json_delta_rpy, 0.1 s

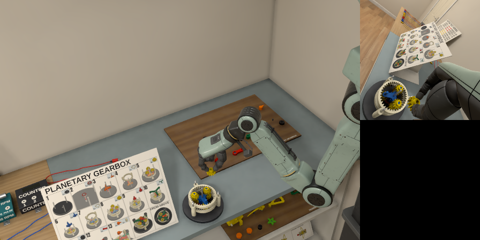R 359 355 179, 13 -1 -99, 29 96 3, 3, tips 20 41 148, 21 73 149, 8 53 81, -13 50 71. Base. Camera -620 694 1271, 75 -18 -64, -30 -95 -8

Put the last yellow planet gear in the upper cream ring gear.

{"arm": {"position": {"x": -15.1, "y": 13.0, "z": -6.8}, "rotation": {"roll": 0.0, "pitch": 0.0, "yaw": 1.6}, "grip": 0.00}}
